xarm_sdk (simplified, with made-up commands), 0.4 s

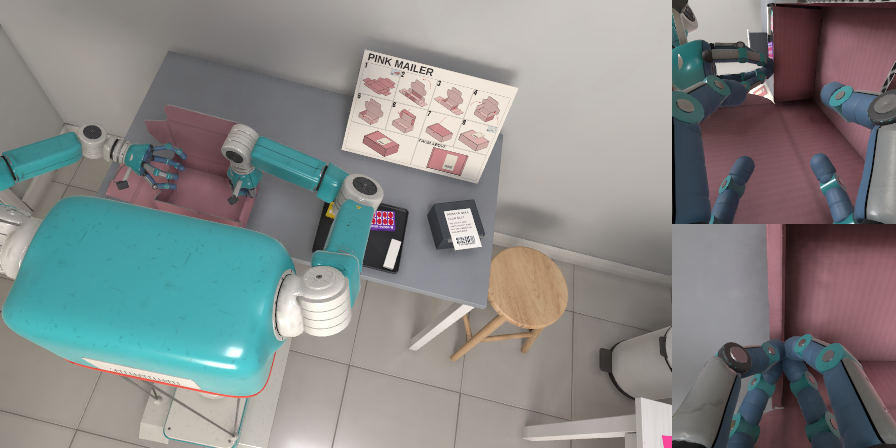R 390 -36 92, 0 -1 -100, 73 68 0, 0, tips 0 -7 124, 9 0 125, 0 6 124, -9 0 125. L 392 149 107, -4 -97 -24, -71 20 -67, 70, tips 0 41 123, 42 0 123, 0 -42 123, -38 0 123. Base. Camera -205 -261 1256, 43 -2 -90, 18 -98 10
right.set_servo_cartesian([389.6, -35.8, 92.0, -179.8, 0.6, 132.7])
right.set_gripper_position(0)
right.move_thumb(0.0, -7.1, 123.6)
right.move_index(8.8, 0.0, 124.5)
right.move_middle(0.0, 6.2, 124.5)
right.move_ring(-8.7, 0.0, 124.7)
left.set_servo_cartesian([392.0, 148.7, 106.6, -109.8, -44.2, -168.1])
left.set_gripper_position(470)
left.move_thumb(0.0, 41.1, 122.7)
left.move_index(42.0, 0.0, 123.1)
left.move_middle(0.0, -42.0, 122.9)
left.move_ring(-38.2, 0.0, 122.8)
base.move(0.0, 0.0, 0.0)

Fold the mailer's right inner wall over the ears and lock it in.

right.set_servo_cartesian([389.4, -35.9, 70.3, -179.8, 0.6, 132.7])
right.move_thumb(0.0, 10.5, 113.4)
right.move_index(-17.8, 0.0, 107.2)
right.move_middle(0.0, -19.6, 106.7)
right.move_ring(17.5, 0.0, 107.4)
left.set_servo_cartesian([391.9, 149.0, 104.3, -109.7, -44.4, -168.2])
left.set_gripper_position(494)
left.move_thumb(0.0, 43.2, 122.8)
left.move_index(42.8, 0.0, 123.2)
left.move_middle(0.0, -42.7, 123.0)
left.move_ring(-42.6, 0.0, 122.8)
base.move(-0.1, 0.0, 0.0)
